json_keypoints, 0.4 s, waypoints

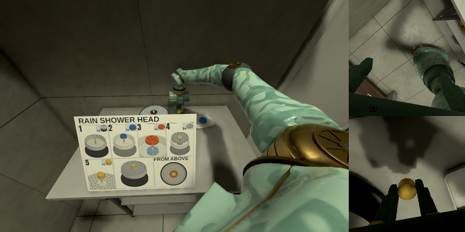R 562 -462 66, -1 1 -100, -57 -82 0, 29. L 344 386 351, 0 0 -100, 0 -100 0, 110. Base. Head -41 42. Camera 135 -55 545, 56 -49 -67, -66 -75 0
{"right": {"points": [563.2, -463.4, 186.2, 576.1, -442.2, 66.2, 547.8, -482.4, 66.1]}, "left": {"points": [343.8, 386.0, 471.0, 343.8, 320.7, 351.2, 344.0, 450.7, 350.8]}, "base": [0.0, 0.0, 0.000], "head": [-0.716, 0.733]}

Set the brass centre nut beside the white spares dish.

{"right": {"points": [561.6, -468.8, 141.2, 572.0, -454.4, 21.2, 550.1, -481.9, 21.1]}, "left": {"points": [343.8, 386.2, 471.0, 343.7, 320.9, 351.1, 344.0, 450.9, 350.8]}}
